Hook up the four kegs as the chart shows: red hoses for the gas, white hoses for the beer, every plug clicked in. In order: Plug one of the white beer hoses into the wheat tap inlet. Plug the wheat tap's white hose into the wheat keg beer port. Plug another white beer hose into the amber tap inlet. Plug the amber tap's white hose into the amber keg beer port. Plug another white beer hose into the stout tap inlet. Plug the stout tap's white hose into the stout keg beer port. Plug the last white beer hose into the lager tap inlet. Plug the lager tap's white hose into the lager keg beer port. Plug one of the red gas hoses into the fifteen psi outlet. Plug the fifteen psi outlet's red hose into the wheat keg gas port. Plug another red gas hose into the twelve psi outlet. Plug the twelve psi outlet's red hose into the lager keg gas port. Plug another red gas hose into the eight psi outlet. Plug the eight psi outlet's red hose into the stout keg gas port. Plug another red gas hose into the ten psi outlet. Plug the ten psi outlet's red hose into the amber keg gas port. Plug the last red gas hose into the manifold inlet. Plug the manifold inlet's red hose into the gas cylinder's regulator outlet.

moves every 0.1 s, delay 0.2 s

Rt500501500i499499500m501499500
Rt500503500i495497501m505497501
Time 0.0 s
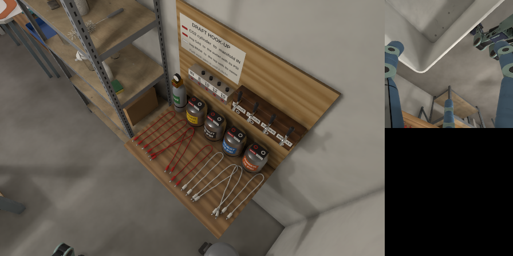C561 R396813214499600500411499545142t500418647i571541647m429541647e327701234

Rt500521506i479488506m521488506
Rt500524506i479488505m521488505
Rt500521504i479488503m521488503
Rt500512501i479488501m521488501
Rt500509499i479488499m521488499
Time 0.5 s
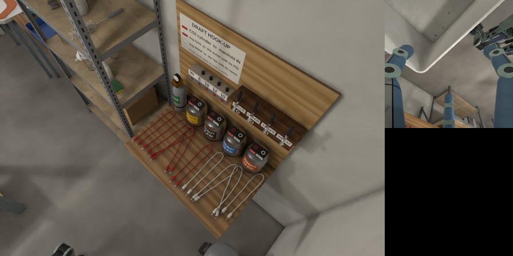C561 R396813214499600500411499545111t500436652i555531651m445531651e327701234

Rt500508499i480489498m520489498
Rt500510497i482490497m518490497
Rt500512496i484491497m516491497
Rt500512496i485491497m515491497
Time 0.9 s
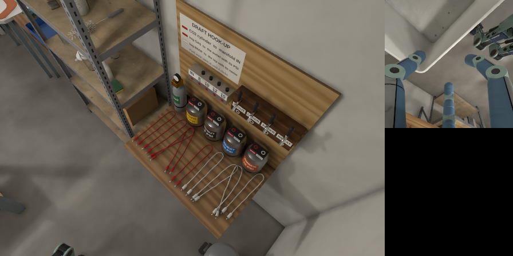C561 R396813214499600500411499545063t500451652i530517651m470517651e327701234

Rt500507497i489493497m511493497
Ri493496498m507496498
hold
B502500499
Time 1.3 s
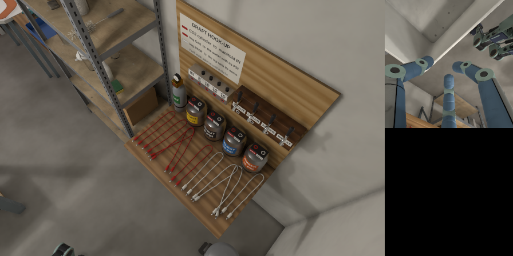C561 R396813214499600500411499545025t500465647i512507648m488507648e327701234

B507498498
B514496497
B522494495
B529493492
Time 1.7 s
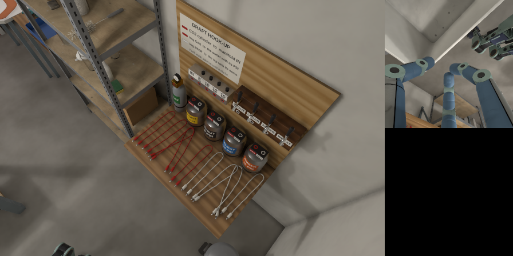C561 R396812215499600500411499546020t500466647i509505647m491505647e328701235

B535491490
B541489489
B547488488
B552487487
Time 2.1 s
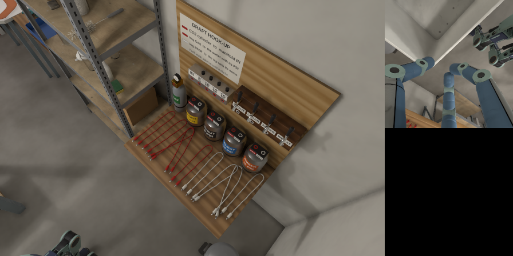C561 R404813221499600500412499548020t500466647i509505647m491505647e336701243

B556485485
B561484484
B563483483
B565483483
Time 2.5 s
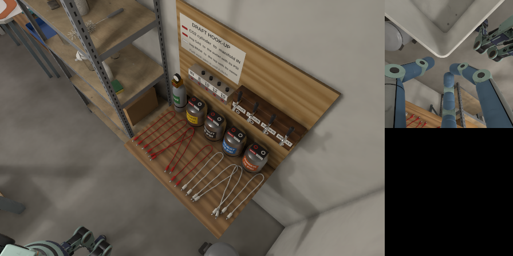C561 R419812234499600500414499551020t500466647i509505647m491505647e351701258

B567482482
B570481482
B570481482
B569482482
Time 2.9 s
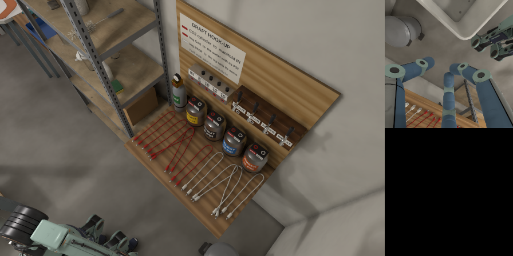C561 R439813249499600500417499556020t500466647i509505647m491505647e373701277

B567482482
B567482482
B564483483
B561484484
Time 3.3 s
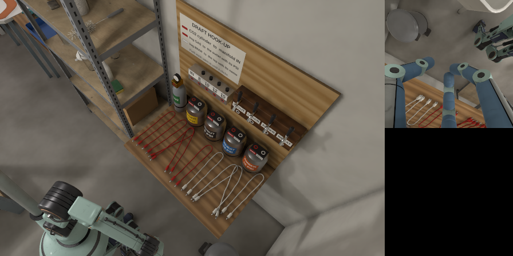C561 R463813266499600500420499561020t500466647i509505647m491505647e402701299

B557485485
B553486486
B547488487
B541490489
